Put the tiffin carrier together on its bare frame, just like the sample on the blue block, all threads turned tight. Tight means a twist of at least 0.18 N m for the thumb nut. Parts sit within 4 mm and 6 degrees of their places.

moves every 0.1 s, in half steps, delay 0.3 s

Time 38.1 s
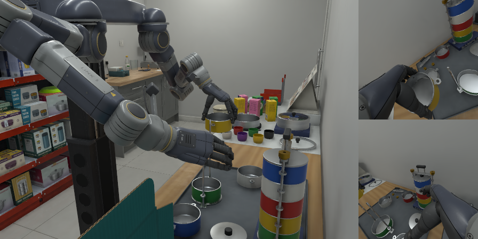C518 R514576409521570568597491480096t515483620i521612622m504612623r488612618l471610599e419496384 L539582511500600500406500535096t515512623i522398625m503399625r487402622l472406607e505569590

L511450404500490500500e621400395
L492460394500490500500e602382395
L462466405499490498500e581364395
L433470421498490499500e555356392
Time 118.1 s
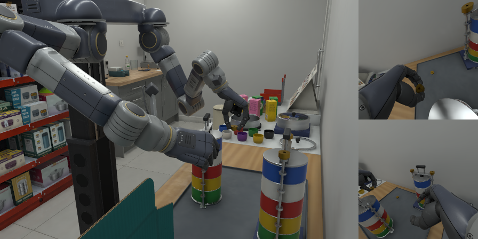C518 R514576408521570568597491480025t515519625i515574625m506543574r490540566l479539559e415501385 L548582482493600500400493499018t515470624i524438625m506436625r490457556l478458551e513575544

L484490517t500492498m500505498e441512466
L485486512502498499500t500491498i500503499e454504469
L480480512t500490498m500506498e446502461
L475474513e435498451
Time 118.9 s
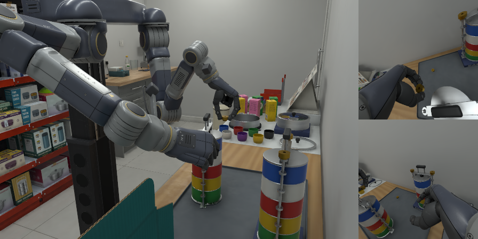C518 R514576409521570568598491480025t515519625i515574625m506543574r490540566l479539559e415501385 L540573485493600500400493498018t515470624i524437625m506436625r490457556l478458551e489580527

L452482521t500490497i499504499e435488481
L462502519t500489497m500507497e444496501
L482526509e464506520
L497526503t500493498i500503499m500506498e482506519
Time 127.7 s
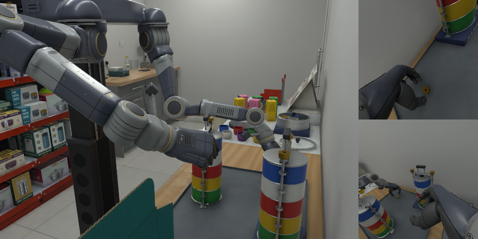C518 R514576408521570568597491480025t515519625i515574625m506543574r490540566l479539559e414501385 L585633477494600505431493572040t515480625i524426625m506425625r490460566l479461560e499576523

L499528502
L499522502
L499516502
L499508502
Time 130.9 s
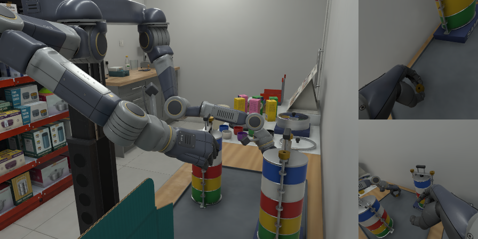C518 R514576408521570568597491480025t515519625i515574625m506543574r490540566l479539559e414501385 L585635477495600505430493571018t515469624i524437625m506436625r490457556l478459551e499576523

L451408464501480502500t501489497
L438418455501480502500
L430428449500482500500
L424432448500484500500
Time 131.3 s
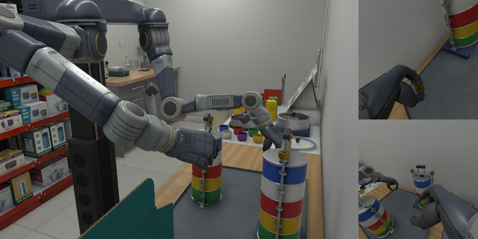C518 R514576408521570568597491480025t515519625i515574625m506543574r490540566l479539559e414501385 L582614474496600504422494563018t515469624i524437625m506436625r490457556l478459551e496576521

L421432455500482500500
L418432464500482500500
L413432476501482502500
L410432489501482502500
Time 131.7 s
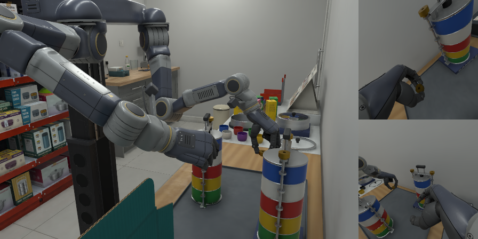C518 R514576408521570568597491480025t515519625i515574625m506543574r490540566l479539559e414501385 L567597463495600503414494551017t515469624i524437625m506436625r490457556l478459551e490575517

L409432500501482502500e465488478
L407434507501484502500
L406434513501484502500
L414446517501482502500
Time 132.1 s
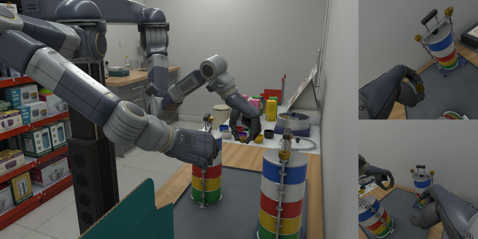C518 R514576408521570568597491480025t515519625i515574625m506543574r490540566l479539559e414501385 L548582456495600502408494538017t515469624i524437625m506436625r490457556l478459551e483574513

L422468517501482502500e458492491
L443498511502486501500e450496499
L473526507502492501500e462504512
L495534504502496499500t500491498e479508514
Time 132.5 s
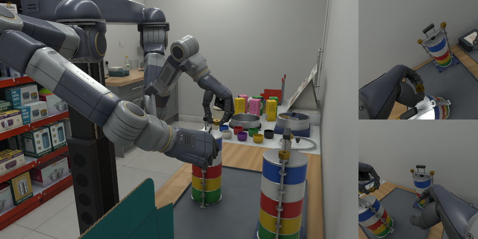C518 R514576408521570568597491480025t515519625i515574625m506543574r490540566l479539559e415501385 L527568458494600501403494525017t515469624i524437625m506436625r490457556l478459551e476572509

L503518503500498500500t500493499i499504499m501504499
hold
Lt501493498
L497498503t501493498m500503499
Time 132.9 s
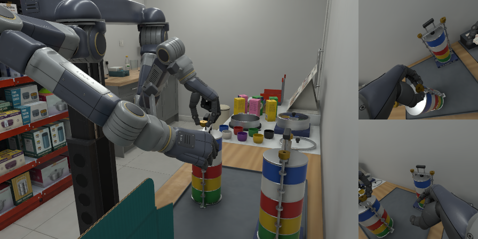C518 R514576408521570568597491479025t515519625i515574625m506543574r490540566l479539559e415501385 L520571459494600501402493517017t515469624i524438625m506436625r490457556l478459551e468572511

Lt501494499i499503499
Lt501495499r500500501l500500501
hold
Lr500501501
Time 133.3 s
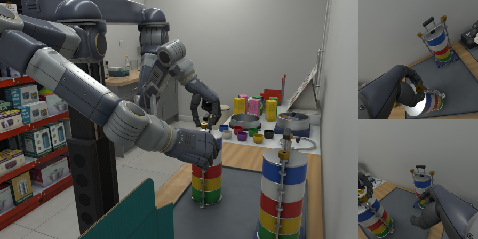C518 R514576408521570568597491479025t515519625i515574625m506543574r490540566l479539559e415501385 L520572459493600501402493517018t515470624i524437625m506436625r490457556l478459551e468572511

L499502502499500498500m500502499r500501501l501501501
L497506503501500496500
L495510504501500496500r500500501
L495512504
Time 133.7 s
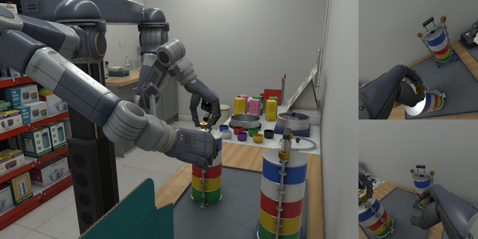C518 R514576408521570568597491479025t515519625i515574625m506543574r490540566l479539559e415501385 L520572459493600501402493517019t515470625i524437625m506436625r490457557l478459552e468572511

L497512505
L499512504
L499508502
hold
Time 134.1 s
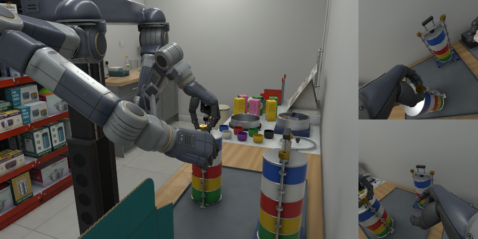C518 R514576408521570568597491480025t515519625i515574625m506543574r490540566l479539559e415501385 L519574459496600501402495517019t515470625i524437625m506436625r490458558l479460553e467574514

Lt500494498m500504499r500500499
Ll500499500
hold
Li500504499
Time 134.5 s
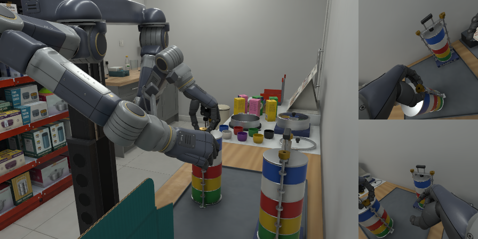C518 R514576408521570568597491480025t515519625i515574625m506543574r490540566l479539559e415501385 L519576459496600501402495517019t515470624i524437625m506436625r490458558l479460553e467575515

Lt500493499m500504498r500499499l500500499
hold
Lt500493498i499504499r500499498
L499500502499522498500l500499499
L499500504500562500500
L499498504500588500500
L500498506498594501500t500492498i499505498m500505498
L500500506498594501500t501490497i499506498m500506498
L499500504500596500500t500488497i499507498e523498494
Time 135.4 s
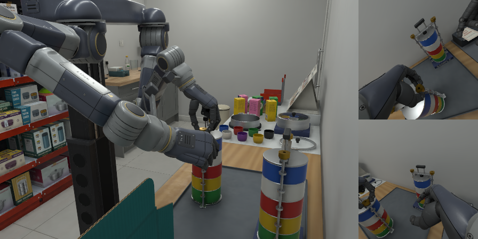C518 R514576408521570568597491479025t515519625i515574625m506543574r490540566l479539559e415501385 L519576459496600503408495538018t515470624i524437625m506436625r490457556l478458551e469577518

L501500504500596500500m500507498
L502500506500596500500t500487497
L502498506500586500500
L502498506501570502500t499489497m499506497
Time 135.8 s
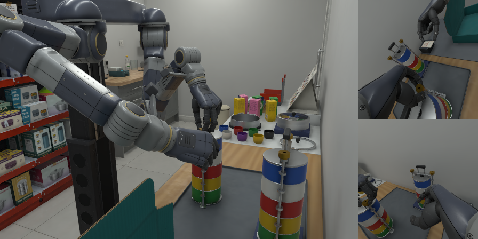C518 R514576408521570568597491479025t515519625i515574625m506543574r490540566l479539559e415501385 L519576459499600504457496590018t516469624i524437625m506436625r490457556l478458551e475578521

L501500504501558502500t499491497i499506498
L501498502498554501500t499492498i499505499m500505498e545490492
L501498504500548500500t499493498m500504499e574498519
L501498504500540500500e584500533
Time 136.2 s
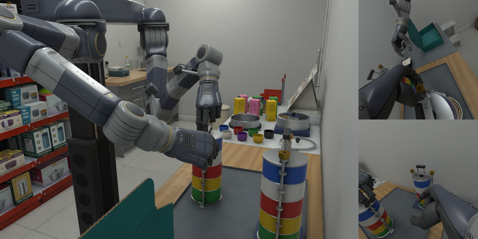C518 R514576408521570568597491479025t515519625i515574625m506543574r490540566l479539559e415501385 L520576460502600504520496598017t516469624i524437625m506436625r490457556l478458551e483575515

L500500506501536502500t498493498e575494531
L499500504501536502500e566488523
L501500504500542500500t499494498e565482519
L501500502500560500500m500504498e583466517
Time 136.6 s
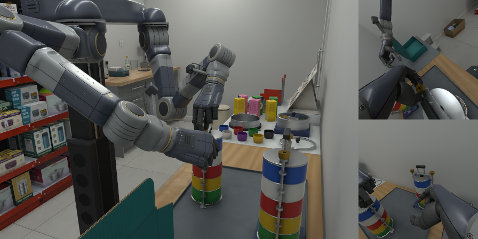C518 R514576408521570568597491479025t515519625i515574625m506543574r490540566l479539559e415501385 L520576459503600503554496584018t516469624i524437626m506436625r490457556l478458551e497574518

L501500502500576500500i499504499e599446514
L503500503500586500500t499493498e602428508
L503500503500592500500t499491498i499505498e596410495
L503500503502594499500m501504498e584396481
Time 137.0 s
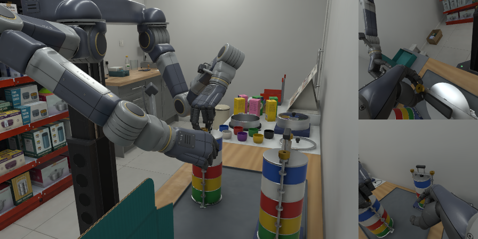C518 R514576408521570568597491479025t515519625i515574625m506543574r490540566l479539559e414501385 L520576459504600502581496559018t515470624i524437625m506437625r490457556l478458551e512570523

L502500501502592499500t500492498e564390470
L502498501500560500500t500497500i500502500m500502500e537420475
L503498503500522500500t501501500i500499500m499500500
Lt500502500i500498500m499498500
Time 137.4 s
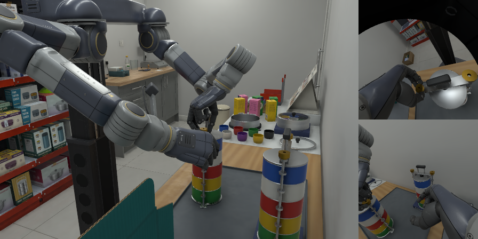C518 R514576408521570568597491479025t515519625i515574625m506543574r490540566l479539559e414501385 L520576459504600499600496493017t515469624i524437625m506436625r490457556l478458551e533551523

Lt500504500i500497500m500497500
L501500502500500500500t500505500i500496500m500496500
Lt500503500
hold
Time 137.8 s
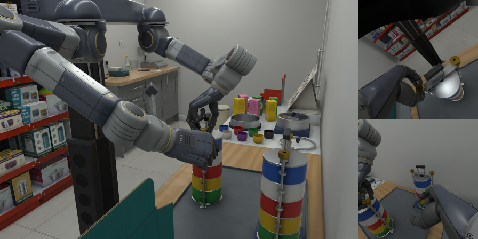C518 R514576408521570568597491479025t515519625i515574625m506543574r490540566l479539559e414501385 L521576459503600498594496466020t515470624i524436625m505435625r490457556l478458551e537542521

hold
Lt500501500i500499500m500501500r500501502l500501501
Lm501500500r500500504l501503503
Lr500501504l500502504
Lt500501500r500502506l501502506
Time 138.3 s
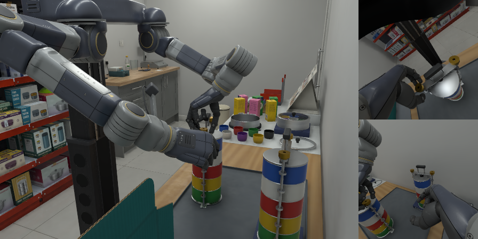C518 R514576408521570568597491480025t515519625i515574625m506543574r490540566l479539559e414501385 L521576459503600498594496466028t515474624i524432625m505431625r490457556l478458551e537542520

L499498504499498498500i499500500r500502505
L494492502498468492500r500501504l501500504e522486527
L492488500498430486500l500500502e536484555
L495484504499410488500r500500502l500500502e526504564
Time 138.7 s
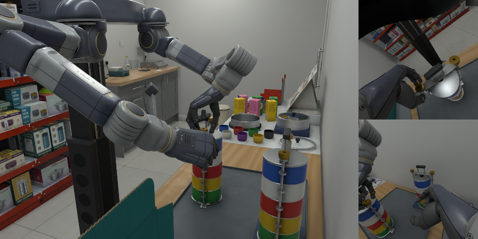C518 R514576408521570568597491479025t515519625i515574625m506543574r490540566l479539559e414501385 L521576459503600498594496466029t515475624i524431625m506431625r490458561l478460555e537541520

L495482504499404496500e510522559
L498486499500404500500e502528553
L497494497500406500500e497530549
L497498497500406500500
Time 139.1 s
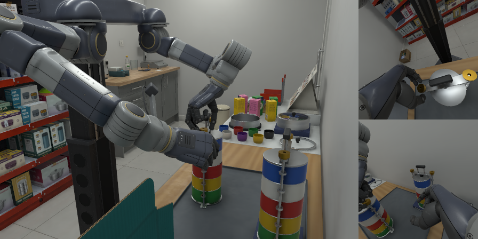C518 R514576408521570568597491479025t515519625i515574625m506543574r490540566l479539559e414501385 L520574459512599501599488510030t515475624i523431625m506431625r490459565l478461559e542541530

L499498498500406500500
L501498502498406501500
L499498504498404501500e491518521
L499500504500404500500
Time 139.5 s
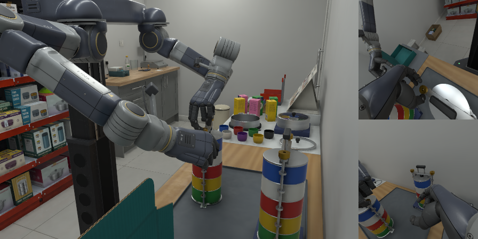C518 R514576408521570568597491479025t515519625i515574625m506543574r490540566l479539559e414501385 L520573458508599509567488573030t515475624i523431625m506431625r490459566l479461560e542547541

L499500502500406500500
L499500504500406500500
L502500508500406500500
L502506508500404500500e485506452
